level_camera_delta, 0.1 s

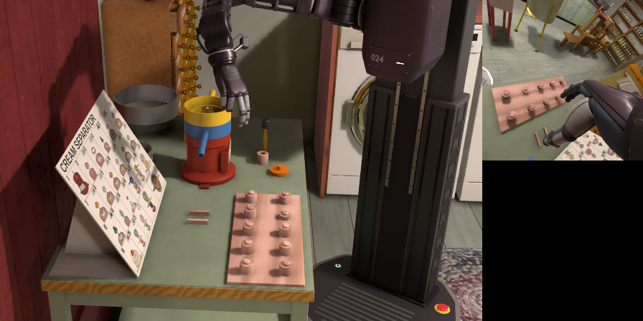R -7 635 1485, -8 99 12, 48 14 -86, 70, tips 13 -2 104, 20 80 105, 5 81 105, -8 34 55, -18 33 50. Base. Camera 892, 1 45 89, 100 -2 0

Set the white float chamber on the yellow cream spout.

R464505527498520501499t500500500i500500500m500500500r500500500l501500499
